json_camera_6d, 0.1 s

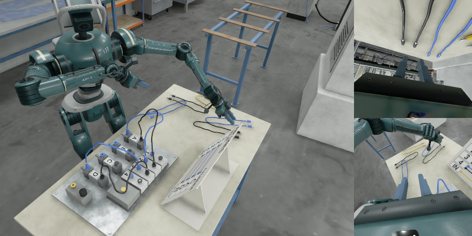R -155 -162 1236, 59 19 79, 59 56 -58, 29. L 309 12 1458, 64 70 32, 32 -62 72, 28. Base. Camera 1038, 6 -75 -66
{"right": {"position": [-0.155, -0.162, 1.236], "rotation": [0.547, -0.807, -0.220, 0.594, 0.560, -0.578], "gripper": 0.029}, "left": {"position": [0.309, 0.012, 1.458], "rotation": [-0.700, 0.352, 0.622, 0.324, -0.619, 0.715], "gripper": 0.028}, "base": [0.000, 0.000, 0.000]}

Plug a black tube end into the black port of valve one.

{"right": {"position": [-0.157, -0.160, 1.234], "rotation": [0.548, -0.807, -0.219, 0.595, 0.560, -0.577], "gripper": 0.029}, "left": {"position": [0.319, 0.033, 1.478], "rotation": [-0.645, 0.378, 0.664, 0.381, -0.595, 0.708], "gripper": 0.028}, "base": [0.000, 0.000, 0.000]}
